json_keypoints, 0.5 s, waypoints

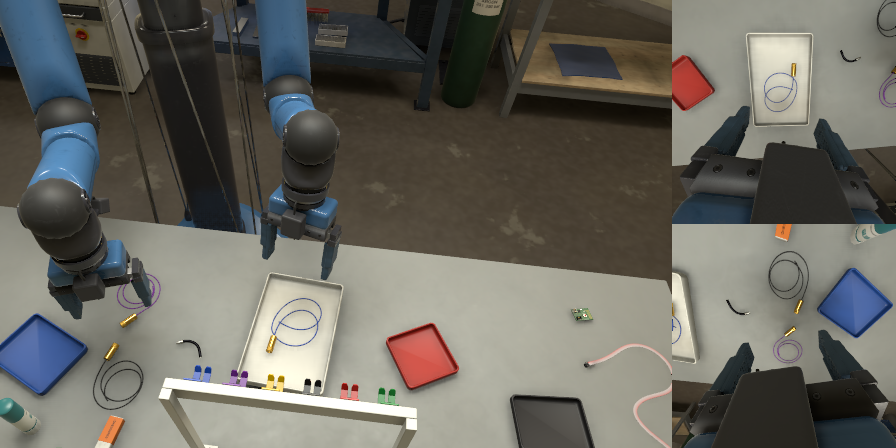R 564 -140 132, 0 0 -100, 0 -100 0, 94. L 568 158 164, 20 -14 -97, -57 -82 0, 94. Base. Camera 1026 79 815, -61 19 -77, 24 97 5
{"right": {"points": [564.3, -140.4, 251.5, 564.2, -83.4, 131.5, 564.3, -197.4, 131.5]}, "left": {"points": [544.2, 174.7, 280.9, 535.1, 111.8, 164.4, 600.4, 204.9, 164.4]}, "base": [0.0, 0.0, 0.000]}

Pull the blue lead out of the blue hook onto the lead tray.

{"done": true}
